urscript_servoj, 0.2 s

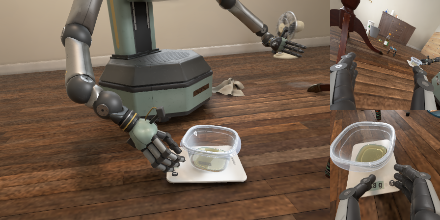R joints -19 23 26 78 -55 -7 91, 415 -410 68, 65 37 -67, 50 -87 0, 42, tips 0 -31 145, 23 29 147, 0 29 147, -23 29 147. L joints 15 58 -43 42 -14 80 144, 504 495 235, 63 -77 -7, -73 -62 30, 126, tips 0 76 145, 23 -74 147, 0 -74 147, -23 -74 147. Torso joints 170. Camera 725 -811 430, -59 70 -40, 78 62 -7
servoj([-0.3388, 0.4073, 0.4524, 1.3674, -0.9651, -0.1238, 1.5954]) # right
rq_move(171) # right
set_thumb([0.000, -0.031, 0.145]) # right
set_index([0.023, 0.029, 0.147]) # right
set_middle([0.000, 0.029, 0.147]) # right
set_ring([-0.023, 0.029, 0.147]) # right
servoj([0.2585, 1.0041, -0.7490, 0.7259, -0.2392, 1.3977, 2.5155]) # left
rq_move(0) # left
set_thumb([0.000, 0.076, 0.145]) # left
set_index([0.023, -0.074, 0.147]) # left
set_middle([0.000, -0.074, 0.147]) # left
set_ring([-0.023, -0.074, 0.147]) # left
set_torso([0.170])

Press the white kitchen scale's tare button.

servoj([-0.3379, 0.4053, 0.4500, 1.3644, -0.9621, -0.1234, 1.5918]) # right
rq_move(170) # right
set_thumb([0.000, -0.030, 0.144]) # right
set_middle([0.000, 0.028, 0.147]) # right
